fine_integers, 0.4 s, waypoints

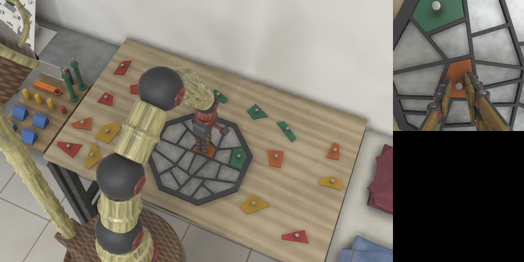R 534 71 32, 0 0 -100, -100 -8 0, 25. Base. Camera -194 -434 1550, 42 32 -85, 59 -81 -1
53382,7131,3217,23044,-21352,24,2477,0,0,0

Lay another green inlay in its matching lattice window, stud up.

53468,7233,5143,22960,-21465,55,2469,82,-36,9
